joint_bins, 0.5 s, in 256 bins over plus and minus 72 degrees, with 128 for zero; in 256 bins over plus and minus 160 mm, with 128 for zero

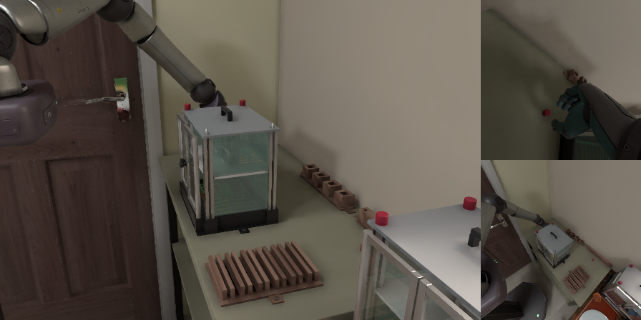R joints -46 80 -22 61 -30 30 81, 643 276 61, -3 -16 -99, 97 -25 1, 29, tips 15 25 124, 21 69 125, 4 69 125, -13 69 122, -28 70 109. Torso joints 840. Base. Camera 282 -883 506, 27 90 -35, 96 -30 -1

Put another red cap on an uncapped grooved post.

128 130 128 126 128 129 128 76 128 128 128 128 128 128 128 128 128 128 128 128 128 128 128 128 128 128 128
